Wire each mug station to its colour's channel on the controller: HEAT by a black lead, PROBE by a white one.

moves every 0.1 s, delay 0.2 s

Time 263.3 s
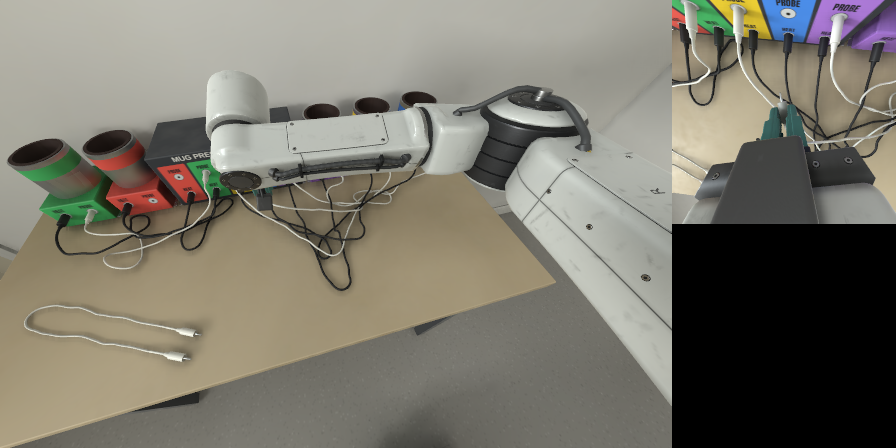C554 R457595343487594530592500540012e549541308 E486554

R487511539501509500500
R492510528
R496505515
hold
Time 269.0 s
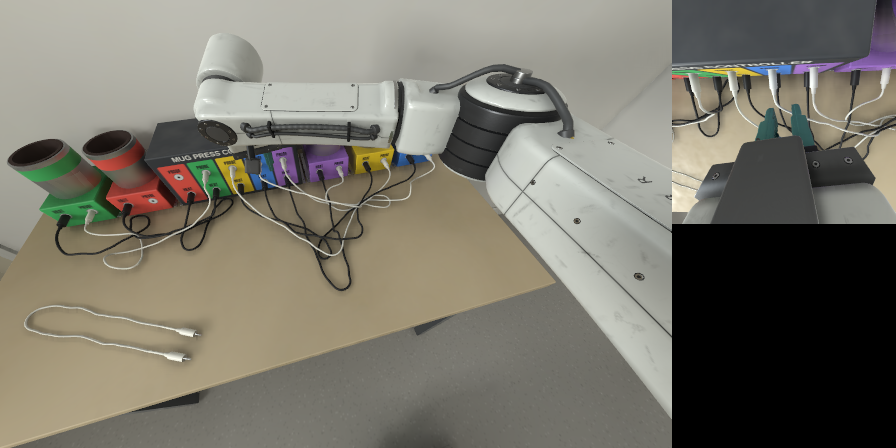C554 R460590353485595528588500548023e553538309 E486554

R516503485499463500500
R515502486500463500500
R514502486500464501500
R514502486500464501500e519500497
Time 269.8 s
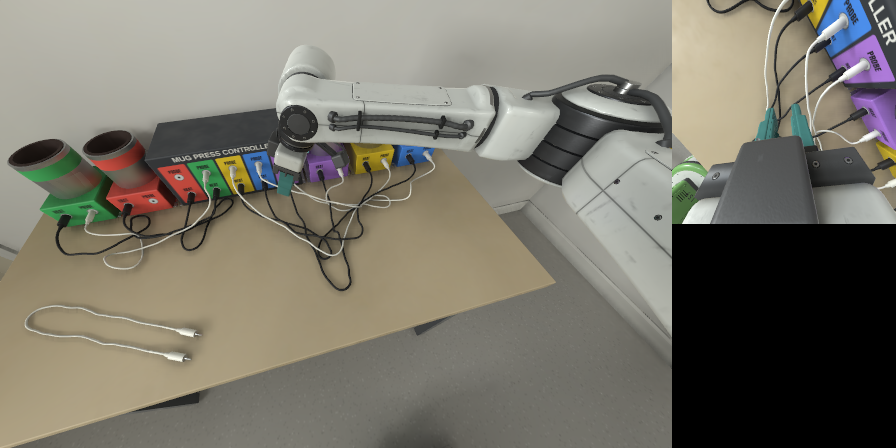C554 R473593340467595501503500600023e573539307 E486554

R514502487500463501500
R514502487500464500500
R514502486499464500500
R514502486499463500500e495499501
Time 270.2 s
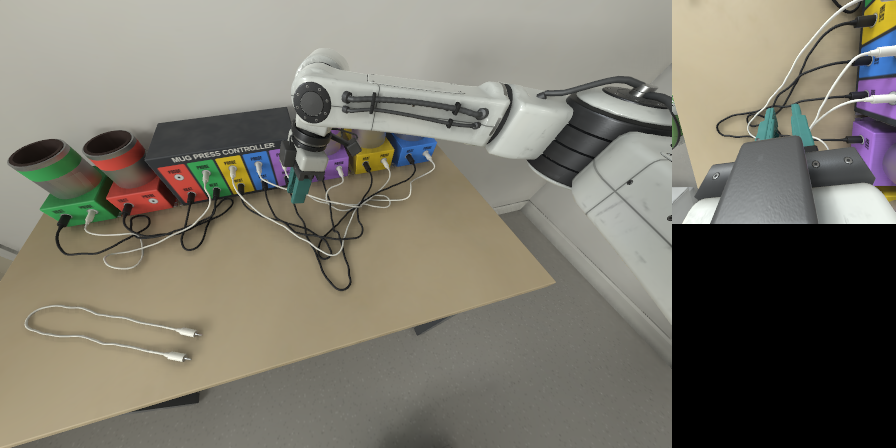C554 R479594334470594484452500588023e574540306 E486554

R514502486499464500500e495498501
R514502486500464500500e492499502
R514502487500464500500e492498502
R514502487499464500500e491498502
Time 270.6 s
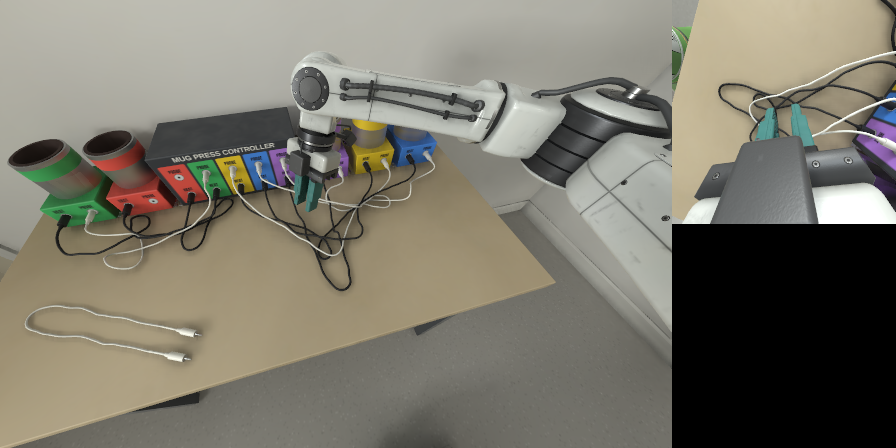C554 R485595328482594471415500553023e572540307 E486554

R514502486499464500500e494499501
R514503486499463500500e494499501
R515502486499463500500e495498501
R514501487500464500500e495489502
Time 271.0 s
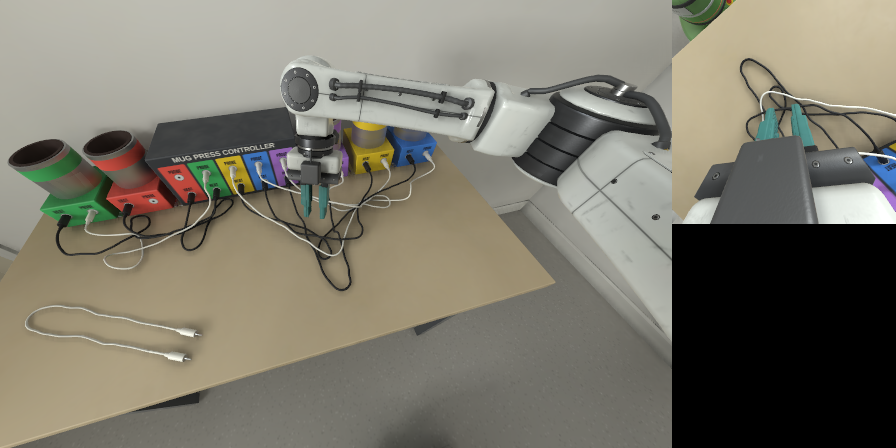C554 R491596322499594465400500503023e569539307 E486554

R514502487500464500500e497483502
R514502487500464499500e497478502
R515502486499464499500e498477502
R515502485499464499500e500484501
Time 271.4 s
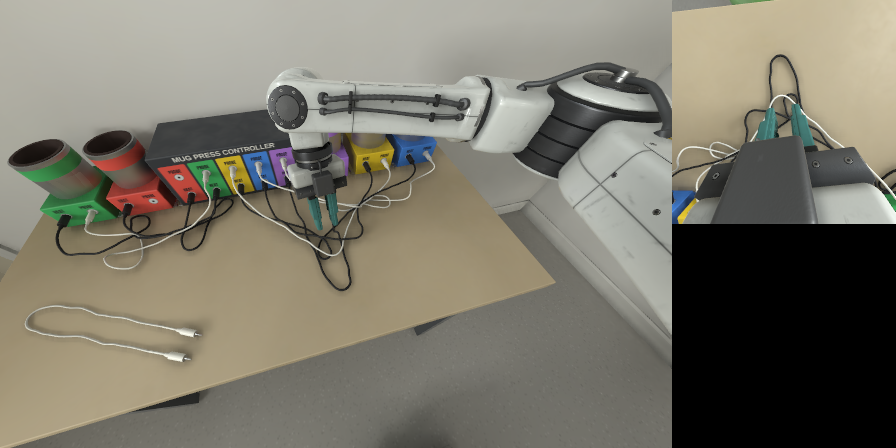C554 R497597317517593469412500452023e568533308 E486554

R517503484499464499500e505493500
R519503482500465500500e507488499
R523504478500467500500e510482498
R525506475499471499500e515485497
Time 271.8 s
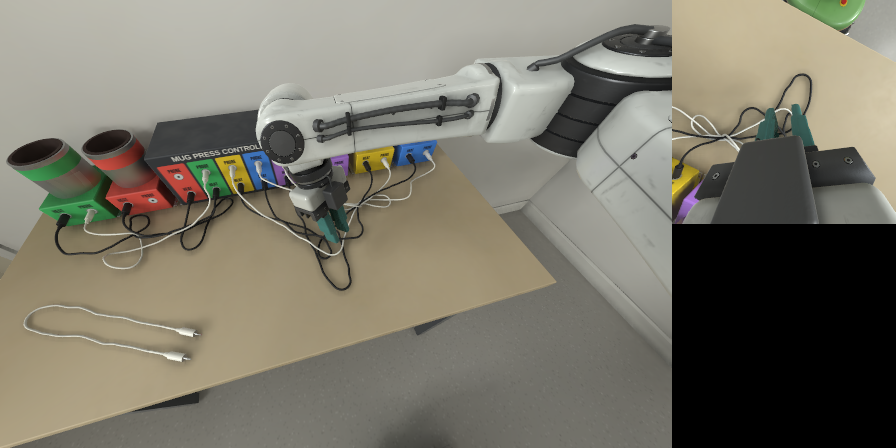C554 R504598309533593483453500412023e569528308 E486554

R523510478499481499500
R516512484500490500500
R509508492
hold
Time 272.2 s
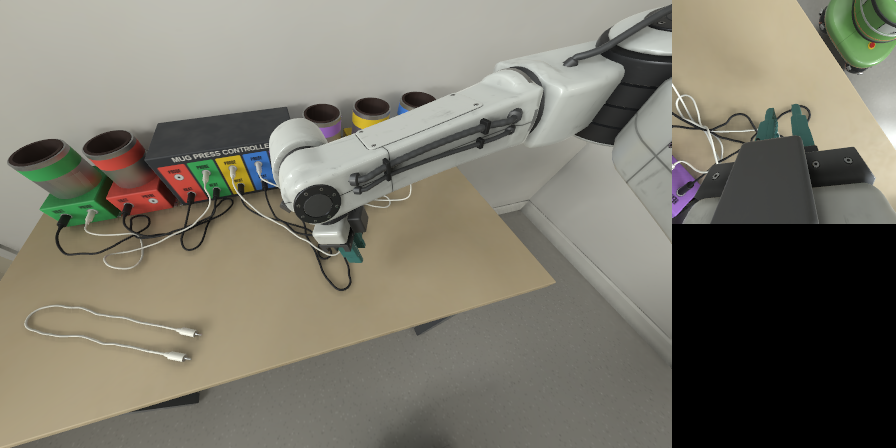C554 R513601301537593493481500402023e575525307 E486554

hold
hold
B500502500
B499507500
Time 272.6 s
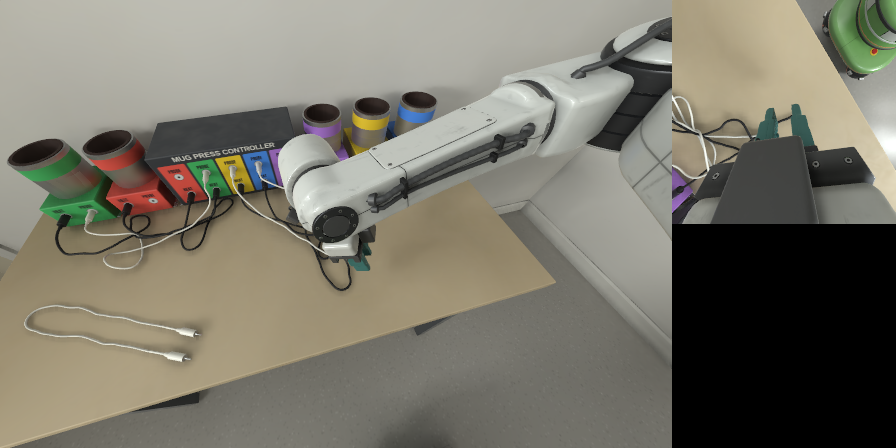C554 R514603300537593494483500402023e576525307 E486554

B499515501
B499524501
B498531501
B497538501
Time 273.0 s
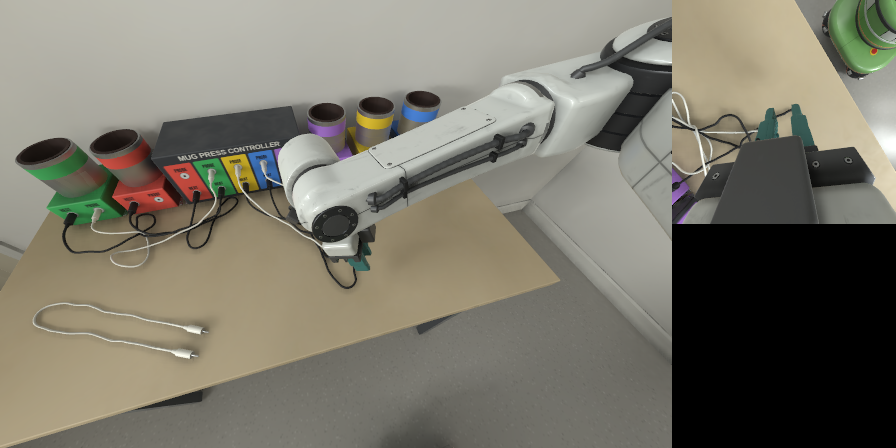C554 R514603300536593494482500402023e576525307 E486554

B497544501
B497549502
B497553502
B496556502
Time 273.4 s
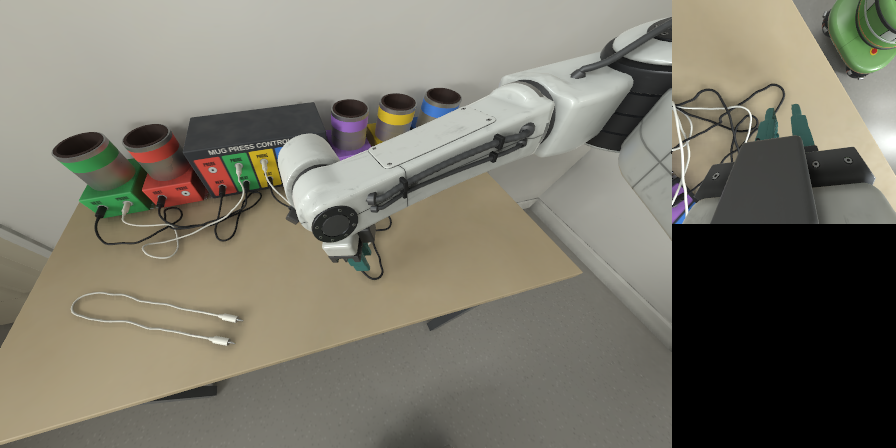C554 R514603300537593494482500402023e576525307 E486554

B496558502
B496559502
B496559502
B496557502
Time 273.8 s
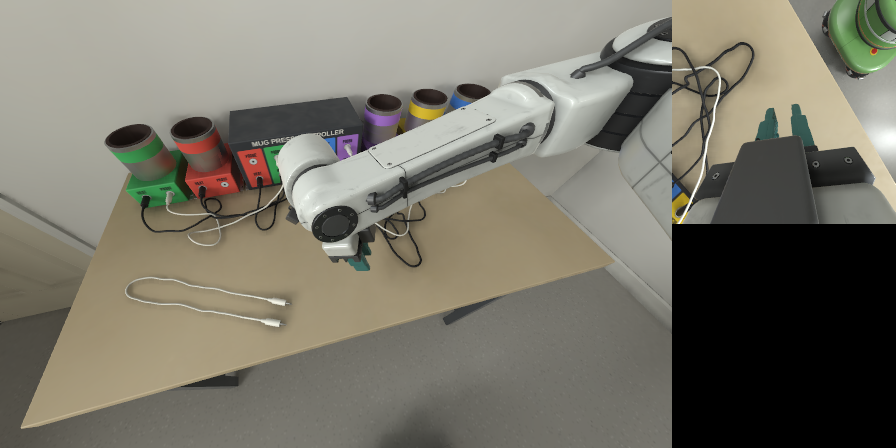C554 R514603300537593494482500402023e576525307 E486554

B497554502
B497550502
B497546502
B497540502
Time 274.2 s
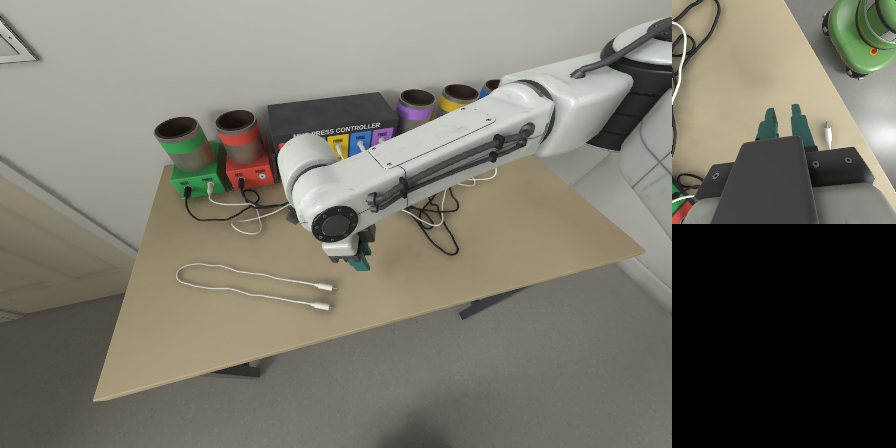C554 R514603300537593494482500402023e576525307 E486554

B498533501
B499526501
B499518501
B499510500
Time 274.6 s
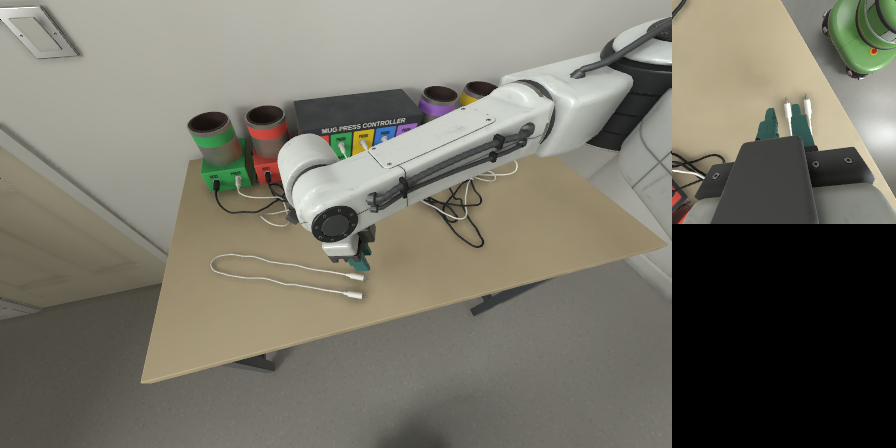C554 R514603300537593494482500402023e576525307 E486554

hold
hold
hold
hold
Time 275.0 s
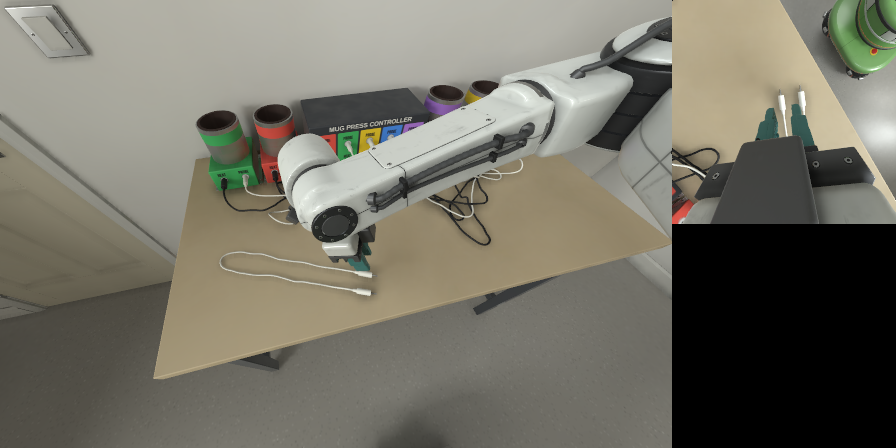C554 R514603300537593494482500402023e576525307 E486554

R503509502
R505518504500501500500
R506527504499502500500
R504531503500502500500
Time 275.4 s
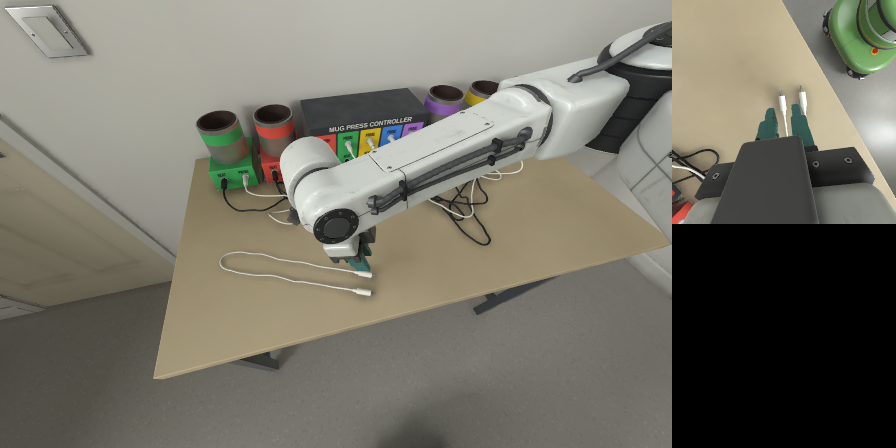C554 R515606301537593493482500402023e576528307 E486554

R502531501
R500527500
R500521500500500500500
R500514500e497507500
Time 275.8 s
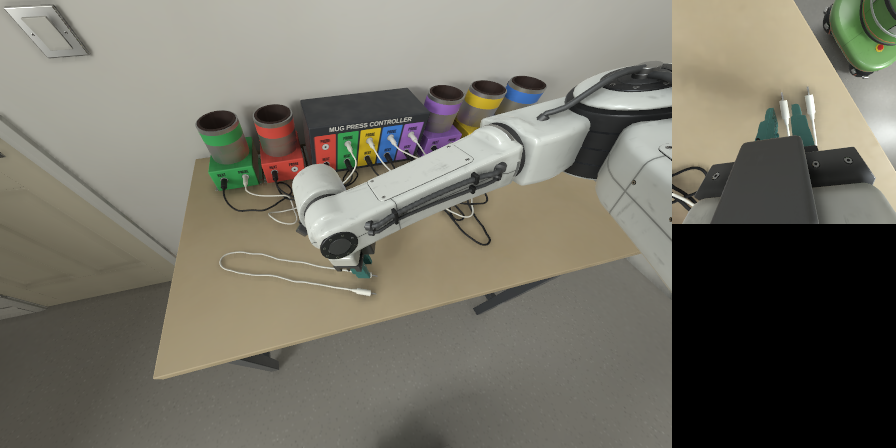C554 R516619302537593492480500402023e576536306 E486554

R500507499e498502500
Re500500500
R500500500
R500499500500500500477
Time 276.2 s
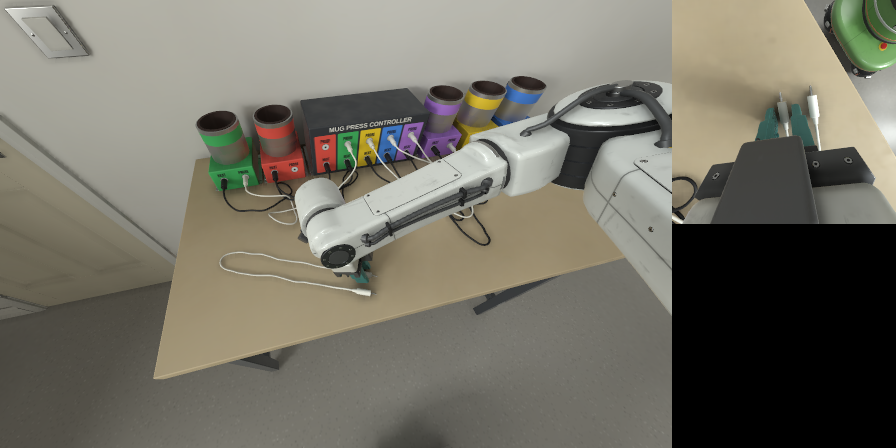C554 R516623301537593492480500402023e575539306 E486554

R500499500
hold
hold
hold
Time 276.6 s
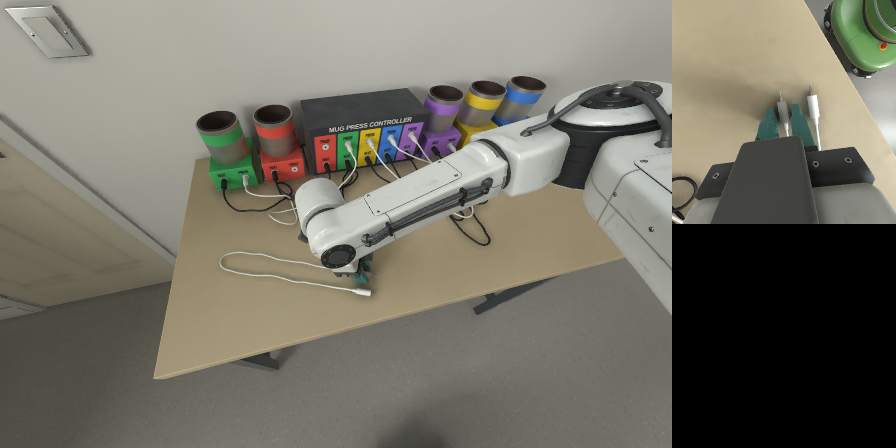C554 R516623302537593492480500402016e575538306 E486554

hold
hold
hold
R499487502500501500500
R497475504500503500500
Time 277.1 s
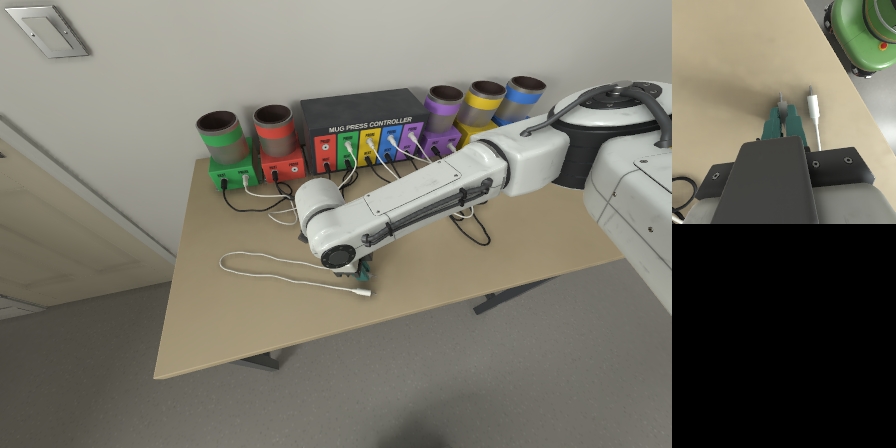C554 R516623302537593492480500402011e575538306 E486554

R492468511500512500500
R487470518500523500500
R484478522500531500500e494490502
R485488521500534500500e492494502
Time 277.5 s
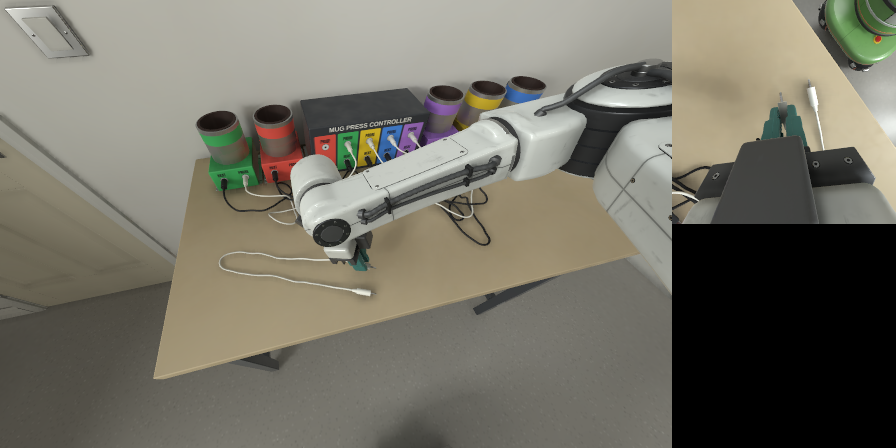C554 R513612306535593486463500407011e575533307 E486554

R486494519500535500500
R487496517501536501500
R489497516501536501500
R490498515501536500500e504502499
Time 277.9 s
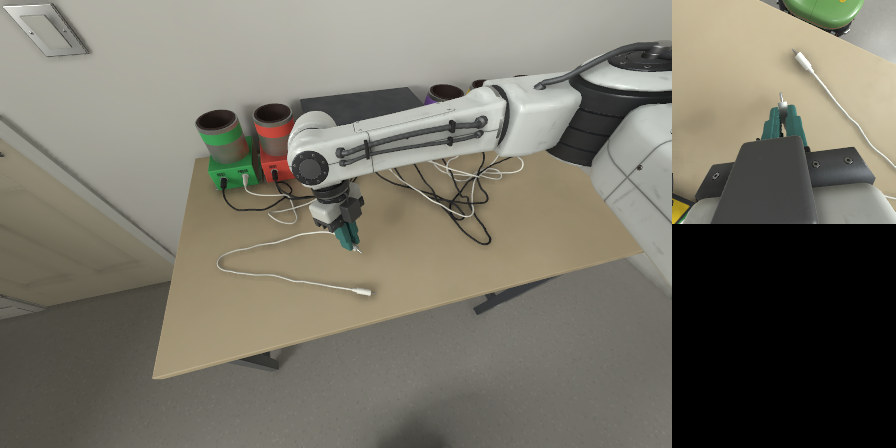C554 R507607314524593471423500436011e573532307 E486554

R490498515500536500500e504501499
R489498515500536500500e507503498
R489499515501536501500e508504498
R489499514501535500500e508502498
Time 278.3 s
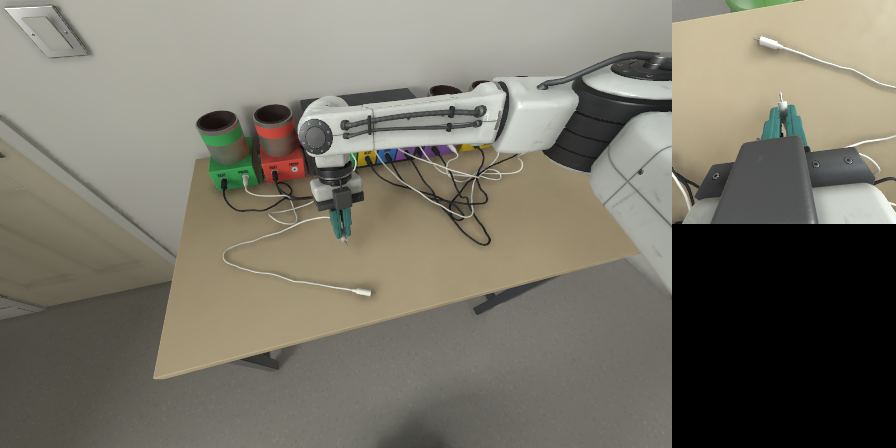C554 R503607321506593464401500484011e575534307 E486554

R490499515501536500500e509499498
R489499515501536500500
R489499515501536500500
R489499514500536500500e510500497
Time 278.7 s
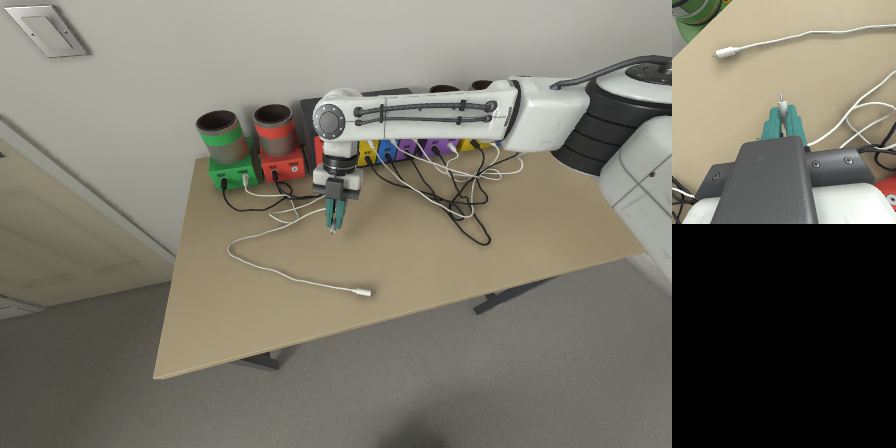C554 R498607327488593466406500535011e579534306 E486554

R490500514500536500500e510497497
R490499515501536500500e510495497
R490500515501536500500e507498498
R489500515500536500500e506498498
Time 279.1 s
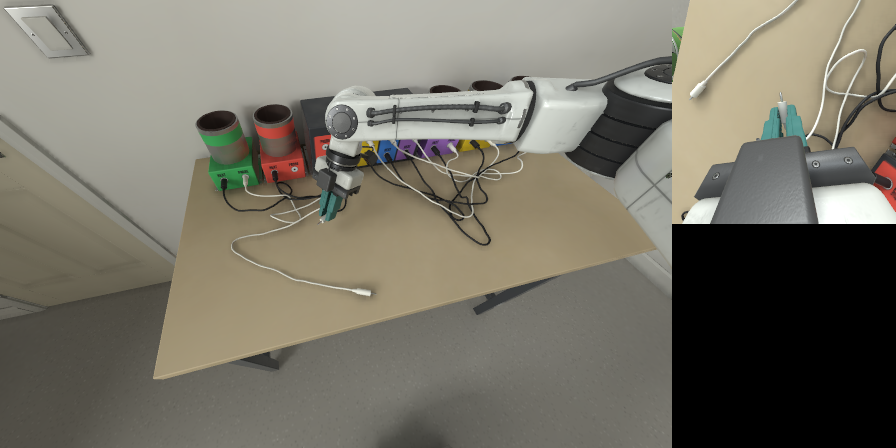C554 R494607333473594477436500577011e583533305 E486554

R488500514500536500500e503496499
R489500515500536500500e501493500
R490500514500536500500
R490500515500537500500
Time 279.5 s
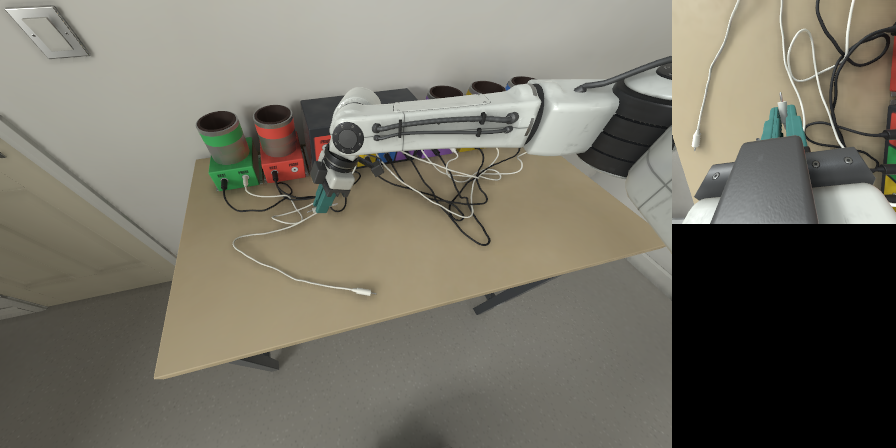C554 R489607340465594494483500598011e584532304 E486554

R489499515500537500500
R489500515500536499500
R489501514500536499500
R489501515500537500500e481503505
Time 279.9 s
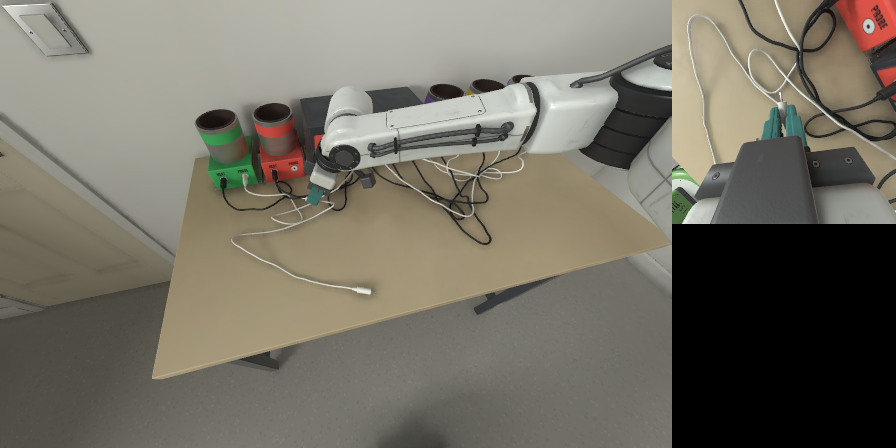C554 R485606346467594511534500594011e581531305 E486554

R489501516500537500500e478503505
R488501517500536500500e474507505
R487503520500536500500e469509505
R485505524500535500500e461510505
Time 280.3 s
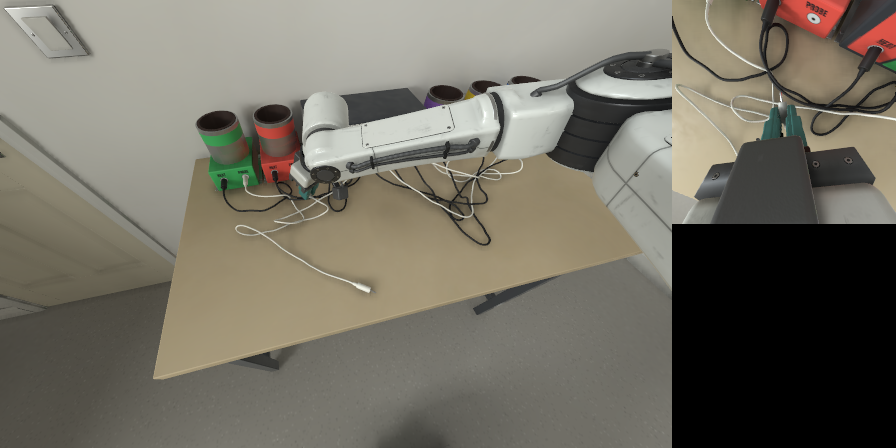C554 R480608353478594526576500564011e572534307 E486554

R484509532500530500500e458511503
R485512537501523500500e454512502
R488512534501513500500
R492509526500505500500
